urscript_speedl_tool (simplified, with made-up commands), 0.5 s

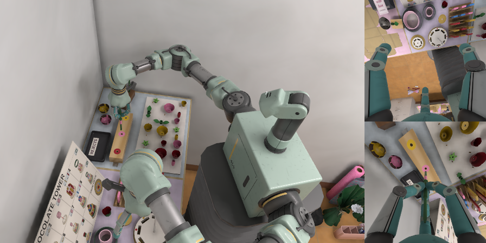R -155 1099 890, 0 100 0, 41 0 -91, 4, tips 0 -9 147, 8 5 147, -10 6 146. L -20 832 331, 0 100 0, -24 0 97, 142, tips 0 82 147, 71 -41 147, -71 -41 147. Base. Camera 1291, 9 78 62, 99 -11 0

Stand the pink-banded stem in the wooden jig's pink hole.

right: speedl(in_tool([0.003, 0.000, 0.053, 0.00, 0.00, 0.00]), a=5)
right: rq_move(255)
right: set_thumb([0.000, 0.000, 0.000])
right: set_index([0.000, 0.000, 0.000])
right: set_middle([0.000, 0.000, 0.000])
left: speedl(in_tool([0.000, 0.000, 0.000, 0.00, 0.00, 0.00]), a=5)
left: rq_move(0)
left: set_thumb([0.000, 0.000, 0.000])
left: set_index([0.000, 0.000, 0.000])
left: set_middle([0.000, 0.000, 0.000])
set_base([0.000, 0.000, 0.000])
